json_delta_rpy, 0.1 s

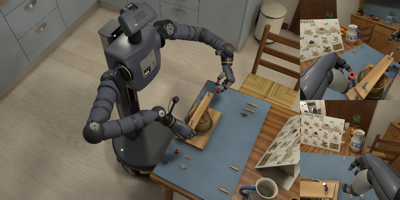R 484 -165 1005, 13 48 -87, 98 -20 4, 25, tips 15 18 125, 15 73 126, 6 43 75, -10 40 66, -21 39 59. L 477 149 1002, -22 -63 -75, -94 33 0, 7, tips 15 -31 124, 15 -62 125, 7 -45 63, -10 -42 56, -22 -41 51. Base. Camera 842 -858 2295, -40 46 -79, 81 57 -8

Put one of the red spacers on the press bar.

{"right": {"position": {"x": -2.5, "y": -13.3, "z": -18.3}, "rotation": {"roll": 1.3, "pitch": -0.4, "yaw": -2.2}, "grip": 0.23, "thumb": {"thumb_x": 0.0, "thumb_y": 2.4, "thumb_z": 0.8}, "index": {"index_x": 0.0, "index_y": 5.5, "index_z": 1.0}, "middle": {"middle_x": 1.0, "middle_y": 0.0, "middle_z": 1.0}}, "left": {"position": {"x": -10.9, "y": -7.8, "z": 11.7}, "grip": 0.00}}
